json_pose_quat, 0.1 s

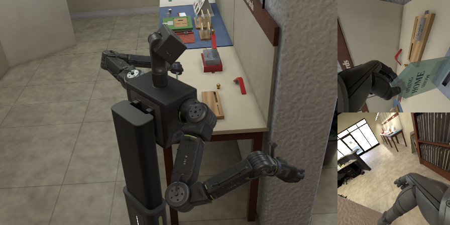R 233 -510 315, 79 39 -47, 27 -91 -30, 81, tips 13 -10 103, 18 89 104, 3 90 105, -11 90 102, -24 88 86. L 540 478 239, 48 54 -69, -75 66 0, 7, tips 12 -27 104, 20 -47 105, 5 -47 105, -8 -36 47, -18 -35 42. Base. Camera -707 -1015 1246, 51 66 -55, 76 -65 -7
{"right": {"position": [0.233, -0.510, 0.315], "rotation": [0.201, -0.857, -0.049, -0.473], "gripper": 0.081, "thumb": [0.013, -0.010, 0.103], "index": [0.018, 0.089, 0.104], "middle": [0.003, 0.090, 0.105], "ring": [-0.011, 0.090, 0.102], "little": [-0.024, 0.088, 0.086]}, "left": {"position": [0.540, 0.478, 0.239], "rotation": [0.357, -0.379, 0.838, 0.162], "gripper": 0.007, "thumb": [0.012, -0.027, 0.104], "index": [0.020, -0.047, 0.105], "middle": [0.005, -0.047, 0.105], "ring": [-0.008, -0.036, 0.047], "little": [-0.018, -0.035, 0.042]}, "base": [0.000, 0.000, 0.000]}

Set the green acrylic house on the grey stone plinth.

{"right": {"position": [0.233, -0.510, 0.314]}, "left": {"position": [0.528, 0.484, 0.221], "rotation": [0.355, -0.379, 0.839, 0.163], "gripper": 0.000, "thumb": [0.011, -0.043, 0.098], "index": [0.019, -0.039, 0.102], "middle": [0.005, -0.039, 0.101]}}
